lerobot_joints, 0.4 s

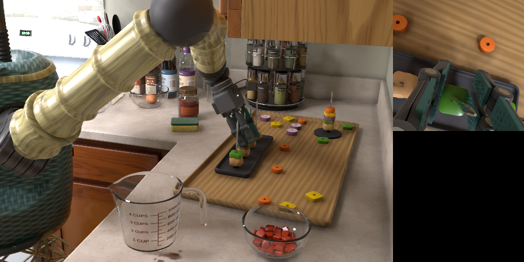R joints 141 36 46 123 91 76 117, 670 -205 1000, 36 -34 -87, -68 -74 1, 32. Torso joints 521. Base. Camera 76 -1314 1490, 34 87 -36, 93 -37 0
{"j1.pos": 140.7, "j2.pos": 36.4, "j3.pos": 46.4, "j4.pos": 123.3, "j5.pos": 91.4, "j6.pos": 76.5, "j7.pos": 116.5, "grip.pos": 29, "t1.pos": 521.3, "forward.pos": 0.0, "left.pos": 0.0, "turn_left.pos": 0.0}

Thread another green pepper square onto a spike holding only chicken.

{"j1.pos": 140.4, "j2.pos": 36.4, "j3.pos": 46.2, "j4.pos": 123.4, "j5.pos": 91.1, "j6.pos": 76.2, "j7.pos": 116.8, "grip.pos": 39, "t1.pos": 521.3, "forward.pos": 0.3, "left.pos": 0.0, "turn_left.pos": 0.0}
